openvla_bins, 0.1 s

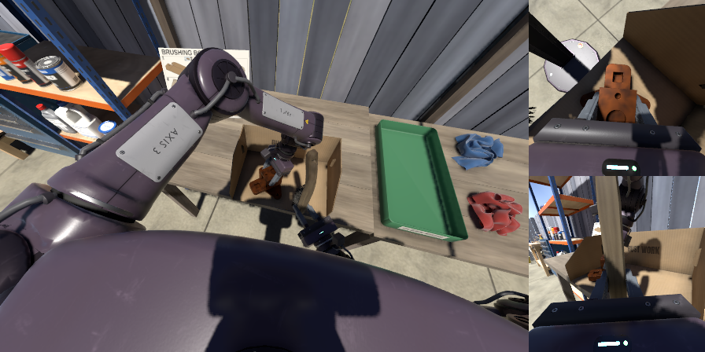R 124 101 601, -45 -77 44, 89 -39 23, 29. L 15 2 696, -38 62 69, -46 -77 44, 56. Base. Camera 675, 0 -50 -87

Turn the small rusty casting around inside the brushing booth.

128 128 128 128 128 128 0 128 129 129 128 128 128 107 128 128 128
